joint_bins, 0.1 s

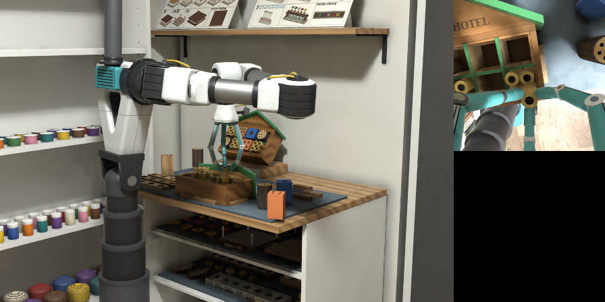R joints 83 62 -77 141 -90 94 19, 281 -170 967, 2 3 -100, -50 -87 -4, 17, tips 0 -14 199, 12 8 200, -13 8 199. Torso joints 356. Base. Camera -899 -1743 1370, 59 79 -18, 80 -60 0

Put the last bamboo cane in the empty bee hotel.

126 128 127 128 125 127 128 3 128 127 128 129 129 128 127 129 129 128 128 128 128
